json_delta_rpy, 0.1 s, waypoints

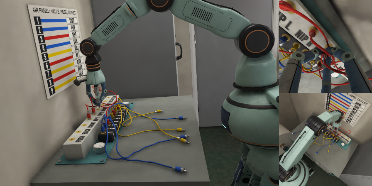R 645 -47 954, 5 -9 -99, 35 -93 10, 8, tips 0 -16 147, 11 2 148, -5 7 146. Base. Camera 253 1001 1271, 18 -95 -26, -98 -16 -11

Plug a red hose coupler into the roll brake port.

{"arm": {"position": {"x": -0.3, "y": -0.3, "z": -3.3}, "rotation": {"roll": 0.3, "pitch": -0.1, "yaw": 0.0}, "grip": 0.00, "thumb": {"thumb_x": 0.0, "thumb_y": 11.8, "thumb_z": -5.3}, "index": {"index_x": -17.3, "index_y": -5.2, "index_z": -9.2}, "middle": {"middle_x": 10.2, "middle_y": -10.7, "middle_z": -7.7}}, "base": {"forward": -0.5, "left": 0.2, "turn_left": 0.0}}
